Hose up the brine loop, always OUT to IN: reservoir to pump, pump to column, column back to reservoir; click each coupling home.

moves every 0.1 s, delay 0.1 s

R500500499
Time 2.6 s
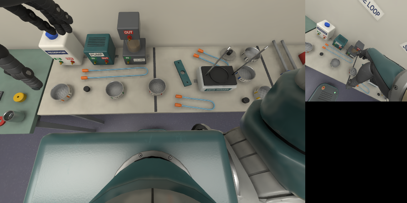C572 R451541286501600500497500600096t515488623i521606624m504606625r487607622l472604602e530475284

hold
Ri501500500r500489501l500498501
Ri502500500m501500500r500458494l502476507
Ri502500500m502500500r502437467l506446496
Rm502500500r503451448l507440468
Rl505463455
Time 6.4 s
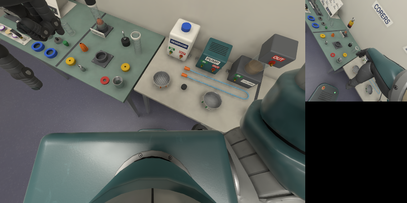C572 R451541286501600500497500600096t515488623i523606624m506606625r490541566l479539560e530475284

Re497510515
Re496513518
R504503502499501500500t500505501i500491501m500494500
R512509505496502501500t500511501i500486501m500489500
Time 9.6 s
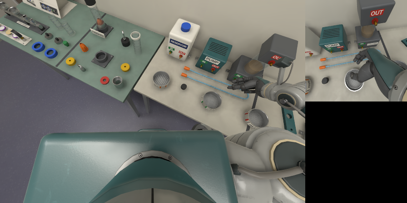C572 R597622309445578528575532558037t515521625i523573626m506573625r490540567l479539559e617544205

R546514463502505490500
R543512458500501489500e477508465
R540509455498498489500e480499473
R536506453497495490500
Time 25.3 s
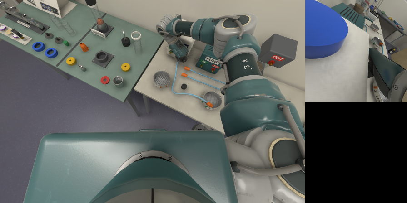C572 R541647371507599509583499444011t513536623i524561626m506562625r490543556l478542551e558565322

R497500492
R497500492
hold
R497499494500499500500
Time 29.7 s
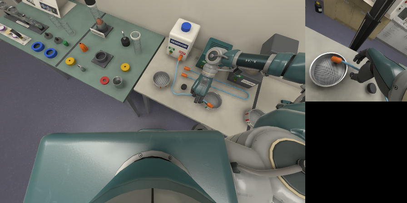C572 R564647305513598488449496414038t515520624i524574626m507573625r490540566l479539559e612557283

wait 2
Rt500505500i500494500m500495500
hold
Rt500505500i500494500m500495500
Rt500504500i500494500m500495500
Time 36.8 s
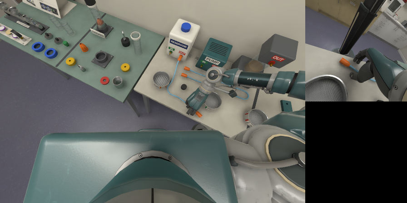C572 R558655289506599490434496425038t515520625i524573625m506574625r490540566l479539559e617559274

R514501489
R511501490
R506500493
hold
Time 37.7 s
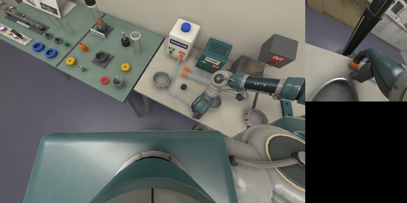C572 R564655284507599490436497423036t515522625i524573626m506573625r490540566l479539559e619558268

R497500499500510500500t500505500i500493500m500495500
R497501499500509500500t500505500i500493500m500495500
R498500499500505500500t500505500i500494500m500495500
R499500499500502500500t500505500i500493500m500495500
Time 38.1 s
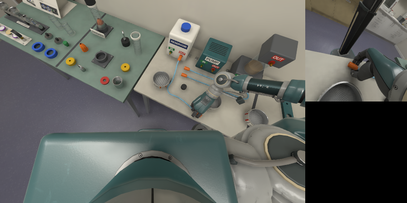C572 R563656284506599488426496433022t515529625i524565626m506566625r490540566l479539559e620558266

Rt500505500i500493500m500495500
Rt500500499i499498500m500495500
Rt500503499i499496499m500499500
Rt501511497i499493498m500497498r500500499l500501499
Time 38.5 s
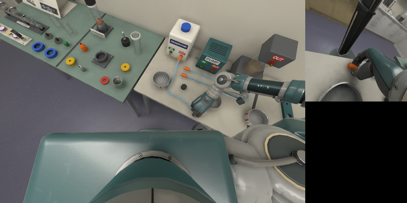C572 R563656284506599488426496433017t515529625i524561626m506561626r490540566l479539559e620558265

Rt502521494i498489496m500493496r500500497l501500498
Rt503526491i498487495m499490495l501500497
Rr500500497l501501497
Rr500500497l501501497
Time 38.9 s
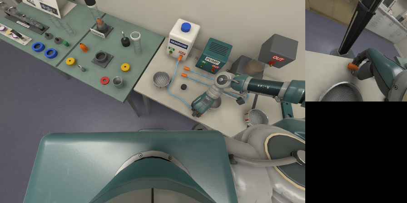C572 R563656284506599488426496433013t514532624i524559626m506561625r490540563l479539557e620558265

Rr500500497
Rr500500497l500500498
R499494499
R499484499i497487495r500501497l500500498
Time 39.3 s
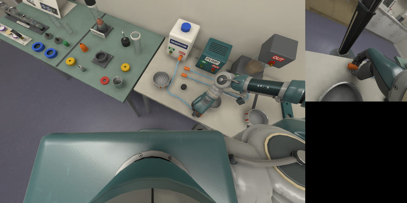C572 R563656284506599488426496433013t514532624i525559626m506561625r490540560l479540554e620558265

R499472502501498499500
R499460506500493498500
R499455513500486497500t504524491r499501498l500501499
R500460523501477495500e494490524
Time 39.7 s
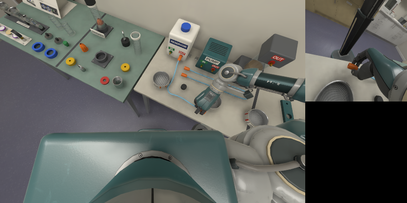C572 R563642287508599489431498428013t514532624i525559626m506561625r490541557l479540552e621554262

R501467530502470494500
R501471532502468493500t505524491r500502499l500501499
R501475531502469493500
R502477531503469495500
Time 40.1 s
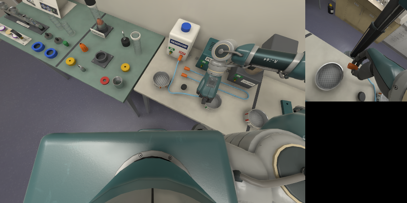C572 R565628300519598499468505405013t514532624i525559626m506561625r490543556l478542551e617551274

R502481531504468496500
R502485531503468497500
R502491533501468499500e487491521
R502497534500469500500e487493519
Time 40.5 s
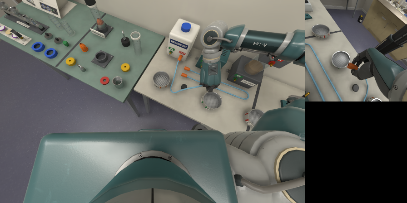C572 R566621312521597511509510401013t515532624i525560626m506561625r490543556l478542551e611548287

R502503534498469501500e487497518
R502510535496469501500e485502519
R501518536494469501500e482504521
R500527536493470500500e480507523
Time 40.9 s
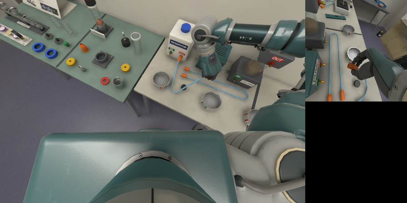C572 R567623328513598516553507416013t515532624i525560626m506561625r490543556l478542551e604547295

R501534532494474500500
R501542522497482500500
R501542511499491499500
R500534504500497500500
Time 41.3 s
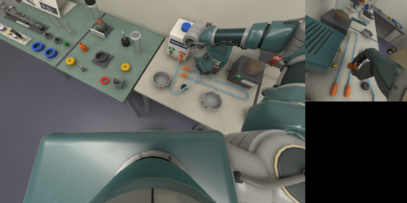C572 R567639342507599510581500442013t515532624i525560626m506561625r490543556l478542551e596551304

R500521500
R500509499
hold
hold
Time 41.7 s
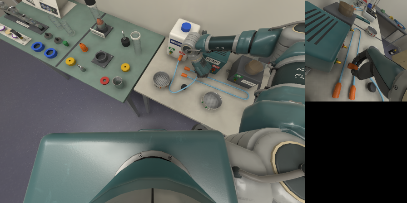C572 R568647343507599511582500443013t515532624i525560626m506561625r490543556l478542551e593556305

R501500503500499500500
R503500507
R504501509499499500500
R504501509
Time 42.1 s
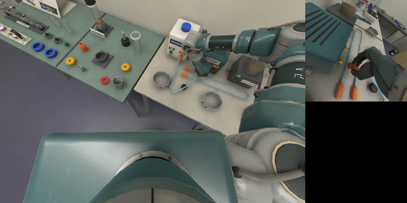C572 R569647345507599510583500444013t515532624i525560626m506561625r490543556l478542551e593556306

R504500508
R503499506
R502499504
R502499504
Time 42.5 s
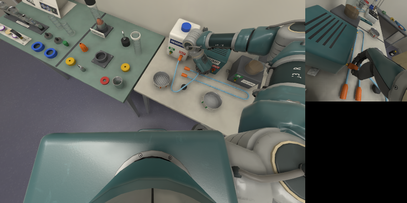C572 R570647349506599510583500444013t515532624i525560626m506561625r490543556l478542551e591557307

R502499505
R502499504
R501499502
hold
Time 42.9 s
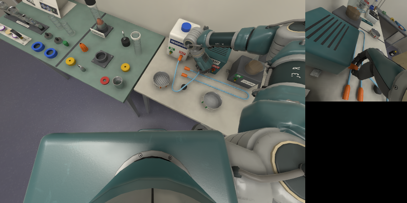C572 R572647351506599509583500444013t514532624i525559626m506561625r490543556l478542551e591557307

hold
R500500502t508538481i495479491m500484492r500499501l500500501
R500499504t511552464i493470484m499475486
R499499504t512554460i495468482m499473484
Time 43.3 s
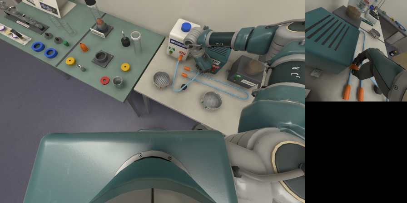C572 R572647351506599509583500444013t514532624i523560626m506561625r490543556l478542551e591557307

R500499504i496467482m498473484r500501500l501500500
R500498506r500501499
R500498507t512552461
R499498508
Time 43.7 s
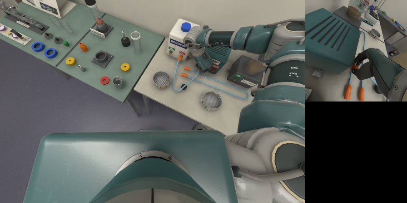C572 R572647352507599509583500444011t514535623i524560626m506561625r490543556l478542551e590557308

R500498511
R500498514
R500497516t510552462i494467482m498471482
R500497518
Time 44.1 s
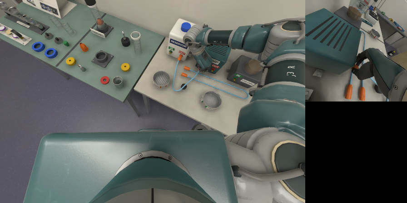C572 R572647355507599508582499443011t514535623i524561626m506562625r490543556l478542551e589558310

R499498516
R499498516
R499498515
R498499508
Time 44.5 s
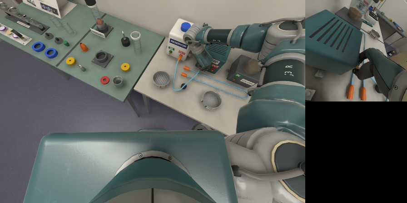C572 R572647356507600507582498443011t512536623i524562626m505564625r490543556l478542551e587558312

R498499501
R497500495
R496500491
R496500492
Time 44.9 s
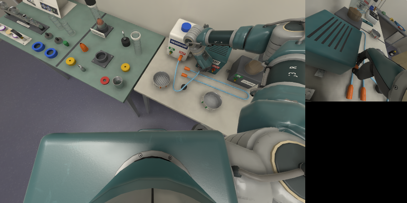C572 R572647353507599509582499443011t514536623i524562626m506563625r490543556l478542551e589557308

Rm498471483
hold
hold
R497500496t503530486i496482493m499485493
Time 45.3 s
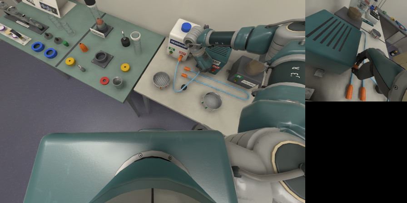C572 R572647352507599510583500444011t515535623i525561626m506562625r490543556l478542551e590557307

R498500498t499500500i500500501m500500501
Rt500499500i500501500m500501500
Rt500499500i500501500m500501500
Rt500500499i500502499m500502499
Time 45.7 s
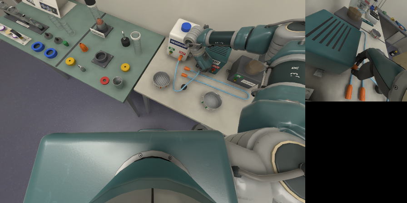C572 R572647352507599510583500444016t515532624i525563627m506563626r490543556l478542551e590557307

R500498499t500499499i500502499m500503499
R499491497t500492500i499507499m500508500r500498503l500498502
R497481493t500485500i499510499m500512500r500497504l501498503
R496470487500497499500t500489501m500508501r500498507l500498506
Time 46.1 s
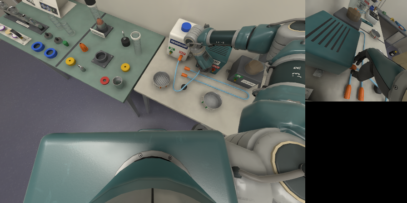C572 R572646352507599510583500444022t515530623i525566626m506567625r490543557l478541552e591556307

R496462481501493499500t500495501i499503500m500503501
R499460470502486499500m500499500r500500504
R503462461502480499500t500501500l501500502
R506469459502478499500r500500502e529480466
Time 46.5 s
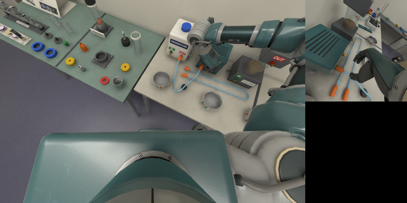C572 R571629342506599513591500458040t515519625i524574626m506574625r490540564l478539558e599548300

R505477463502479499500m500499500l501500502
R503483472501483499500l500500501
R502489481501489499500
R500494490501495499500
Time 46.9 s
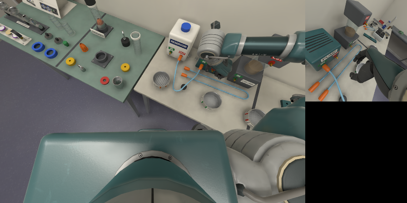C572 R574619328503599517599500485038t515520624i523573626m506573625r490540566l479539560e610542287

R499498496500498500500
hold
hold
B500499499
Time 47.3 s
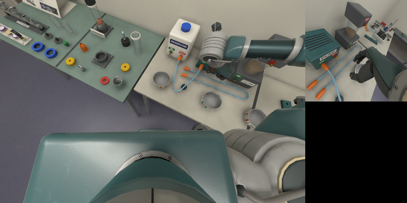C572 R574619327502598517599500488038t515520624i523573626m506573625r490540566l479539560e612542284

B501494491
B502486475
B503476458
B503468445
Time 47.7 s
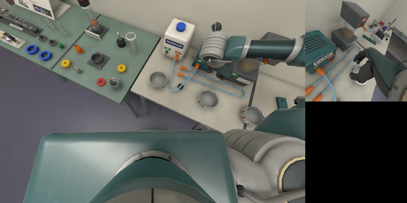C572 R575619327503598517599500488038t515520624i523573626m506573625r490540566l479539560e612542285

B504463437
B504461433
B504463435
B503467442
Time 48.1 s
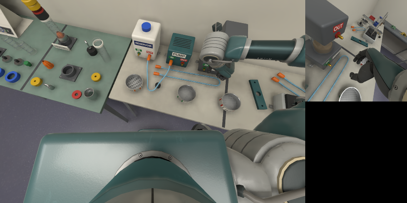C572 R574619327502598517599500488038t515520624i523573626m506573625r490540566l479539560e609542285

B502474454
B501483469
B501493486
hold
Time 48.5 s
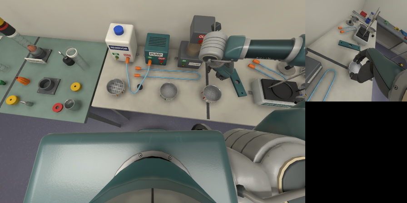C572 R573619327502598517599500488038t515520624i523573626m506573625r490540566l479539560e610542285

hold
hold
hold
hold
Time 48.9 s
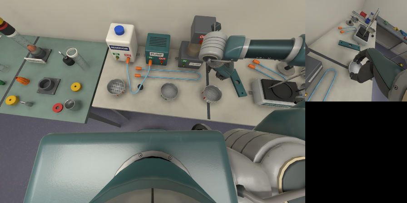C572 R574619327502598517599500488038t515520624i523573626m506573625r490540566l479539560e613542284

hold
hold
hold
R507501503500498500500
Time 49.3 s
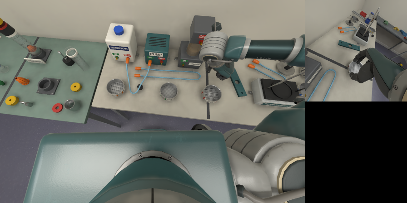C572 R574619327502598517599500488038t515520624i523573626m506573625r490540566l479539560e612542284

R517503508499495500500
R528505512498492501500
R536506517498489501500
R542508521498487501500
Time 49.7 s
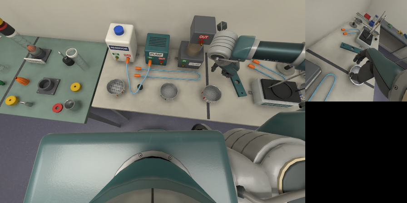C572 R581620330500599516600501495038t515520624i523573626m506573625r490540566l479539560e616543278

R547509523498486500500
R549509524497485500500
R549508524497485500500
R549508524498485500500
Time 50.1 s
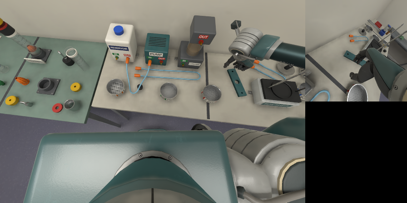C572 R603625342496599510598503518038t515520624i523573626m506573625r490540566l479539560e620545267

R549509524498485499500
R548509524498486499500
R548508525498486499500
R548508525497485499500
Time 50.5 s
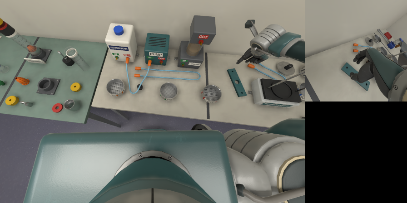C572 R624629353494600504592504539038t515520624i523573626m506573625r490540566l479539560e621546265

R548510524497485499500
R548512521498486499500
R547514516499487499500
R542517508500490499500
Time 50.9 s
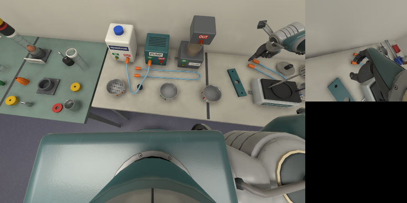C572 R646635362494600498582506558038t515520624i523573626m506573625r490540566l479539560e618548272

R536518501500493499500
R526516496500495499500
R515512495501497500500
R506506496
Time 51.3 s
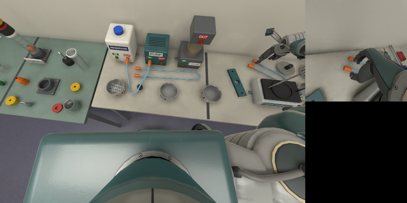C572 R660642363495600496575506566038t515520624i523573626m506573625r490540566l479539560e614554279

hold
hold
R497499498500500499500
hold
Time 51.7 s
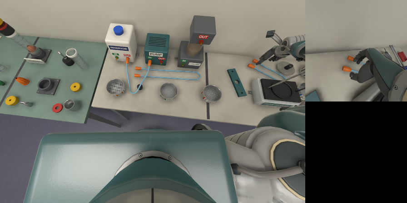C572 R662643363495600497575506566038t515520624i523573626m506573625r490540566l479539560e614556279

hold
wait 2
R497498498
R495498498
hold
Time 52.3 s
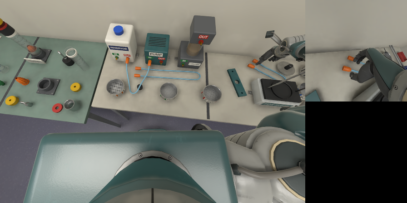C572 R661643363496600497575505566038t515520624i523573626m506573625r490540566l479539560e614555279

hold
hold
R498506497
R497514496
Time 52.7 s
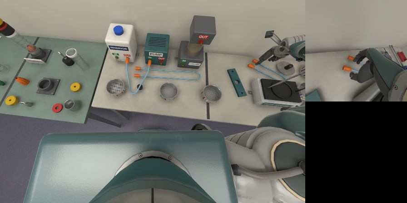C572 R661644363496600497575505566038t515520624i523573626m506573625r490540566l479539560e614555279

R498520496
R498522496
R498519497
R498513498
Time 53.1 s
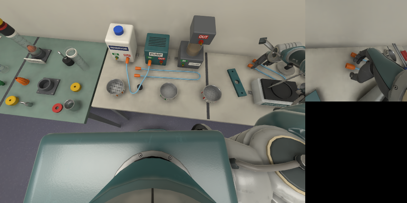C572 R661653362495600497575505566038t515520624i523573626m506573625r490540566l479539560e612560281

R497506498
hold
hold
hold
R498498498
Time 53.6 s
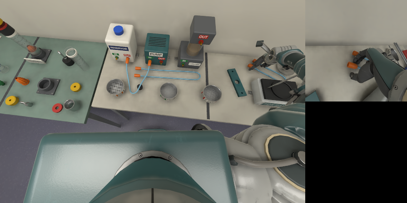C572 R661656362496600497575505566038t515520624i523573626m506573625r490540566l479539560e611563283

hold
R498498499500499500500t500505500i500494500m500495500
R498499499
R498500499500499500500i500494500m500495500
Rt500504500i500494500m500495500
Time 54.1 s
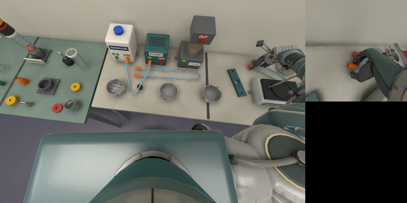C572 R661656362495600497574505567029t515524624i523568626m506569625r490540566l479539560e611563283

R497499499t500504500i500494500m500495500
R498498499t500504500i500494500m500495500
R498498499t500504500i500493500m500495500
Rt499504500i500493500m500495500
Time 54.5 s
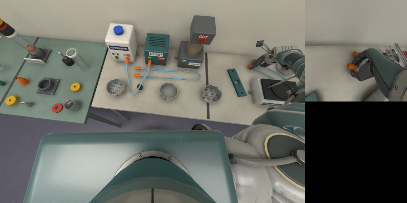C572 R661656362495600497574506567019t516528624i524561626m506563625r490540566l479539560e610564284

Rt499500500i500498499m500495500
Rt500505499i499495498m500498499
Rt502514496i499492497m500495497r500500498l500500498
Rt503523493i498489497m499492496r500500497l501500497
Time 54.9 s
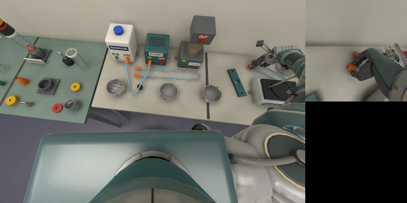C572 R661656362495600497574506567016t515528625i524558626m506560625r490540566l479539559e610564284

Rt502518494i498491497m499494497r500500497
Rt502517495i498490497m499493497r500500497l501501497
Ri498489496r500500497
R498492498r500500497l500500498
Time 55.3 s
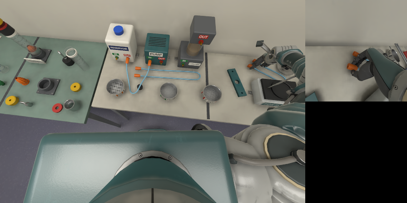C572 R661656362495600497574506567014t515530624i524558626m506559625r490540562l479540556e610564284

R498482498m500492497r500500497l500500498
R498469498501501501500
R498456499502502502500r500501498l500501498
R499445500505505504500
